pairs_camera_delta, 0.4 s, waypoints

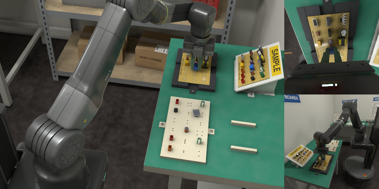R 205 -109 1464, -1 72 70, 98 13 -12, 14. Base. Camera 960, 1 -72 -69

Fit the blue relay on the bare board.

position x=+0 y=+5 z=+6 grip=-4 | base forward=+0 left=+0 turn_left=+0.0
